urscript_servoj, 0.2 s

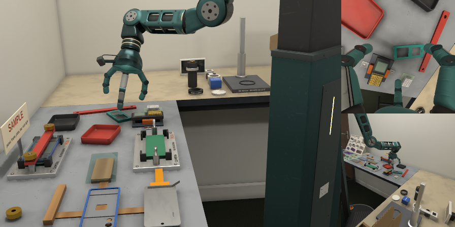R joints -24 12 77 37 -94 63, 413 223 87, 21 11 -97, 73 -68 8, 118, tips 0 -68 153, 59 34 153, -58 33 153. Torso joints 826. Base. Camera -597 905 441, 71 -62 -33, -67 -74 -4
servoj([-0.4217, 0.2127, 1.3522, 0.6434, -1.6347, 1.0996])
rq_move(51)
set_thumb([0.000, -0.068, 0.153])
set_index([0.059, 0.034, 0.153])
set_middle([-0.058, 0.033, 0.153])
set_torso([0.826])
set_base([0.000, 0.000, 0.0000])

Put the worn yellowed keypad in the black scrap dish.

servoj([-0.4094, 0.1789, 1.3960, 0.6533, -1.6420, 1.1658])
rq_move(77)
set_thumb([0.000, -0.063, 0.153])
set_index([0.050, 0.029, 0.153])
set_middle([-0.048, 0.027, 0.153])
set_base([0.000, 0.000, -0.0001])
